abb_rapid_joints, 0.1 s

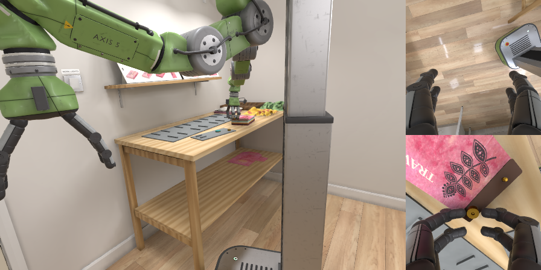R joints 75 23 25 38 40 -106 -163, 242 -681 38, 9 6 -99, -53 85 0, 24, tips 19 -20 131, 18 21 130, -18 20 131, -18 -20 130. L joints 56 -29 85 54 125 142 124, 291 509 195, 0 0 -100, -56 -83 0, 126, tips 18 74 147, 18 -74 147, -18 -74 147, -18 74 147. Torso joints 802. Base. Camera -43 743 324, 32 -91 -25, -95 -31 -7
T_ROB_R: MoveAbsJ [74.5,23.0,25.1,37.5,39.5,-106.0,-163.1], vmax, fine, tool0;
T_ROB_R: g_MoveTo 24.3;
T_ROB_R: Set_thumb [18.7,-19.7,130.5];
T_ROB_R: Set_index [18.4,20.6,130.1];
T_ROB_R: Set_middle [-18.4,20.2,130.6];
T_ROB_R: Set_ring [-18.4,-19.9,130.3];
T_ROB_L: MoveAbsJ [56.2,-29.3,84.9,54.2,124.8,141.8,124.2], vmax, fine, tool0;
T_ROB_L: g_MoveTo 126.1;
T_ROB_L: Set_thumb [18.4,74.0,146.6];
T_ROB_L: Set_index [18.4,-74.1,146.5];
T_ROB_L: Set_middle [-18.4,-74.1,146.5];
T_ROB_L: Set_ring [-18.4,74.1,146.5];
Set_torso [801.7];
Set_base [0.0,0.0,0.0];

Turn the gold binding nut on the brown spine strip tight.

T_ROB_R: MoveAbsJ [74.5,23.3,24.9,37.3,39.4,-105.8,-162.9], vmax, fine, tool0;
T_ROB_R: g_MoveTo 22.5;
T_ROB_R: Set_thumb [18.7,-18.1,130.3];
T_ROB_R: Set_index [18.4,18.5,131.0];
T_ROB_R: Set_middle [-18.4,17.2,130.6];
T_ROB_R: Set_ring [-18.4,-17.9,130.3];
Set_base [-0.1,-0.1,0.0];
